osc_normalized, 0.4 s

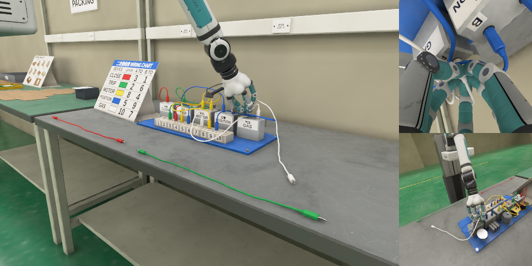R 776 -260 119, 56 -20 -81, 77 -25 59, 3, tips 0 -15 141, 9 -6 148, 7 4 145, -3 5 142, -12 -4 147. Camera -80 -672 302, 77 57 -29, 59 -80 2

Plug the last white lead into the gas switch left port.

[-0.008, 0.006, -0.027, -0.011, -0.020, -0.002, 0.79, 0.000, 0.000, 0.000, 0.000, 0.000, 0.000, 0.000, 0.000, 0.000, 0.000, 0.000, 0.000, 0.000, 0.000, 0.000]
